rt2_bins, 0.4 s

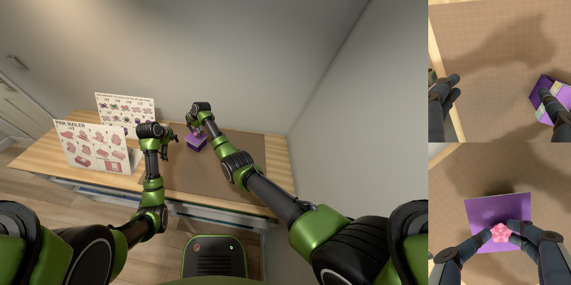R 718 120 130, 1 0 -100, -59 -81 0, 22, tips 0 -20 145, 12 19 146, -12 19 146. L 577 241 152, 0 -1 -100, 94 -34 0, 119, tips 0 69 145, 12 -68 147, -12 -68 146. Base. Head 0 52. Camera 111 1 807, 62 0 -79, 0 -100 0

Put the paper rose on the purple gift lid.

0 128 128 120 128 128 128 242 128 128 128 128 128 128 128 128 128 128 128 128 128 128 128 14 128 128 128 128 128 128 128 128 128 128 128 128 128 128
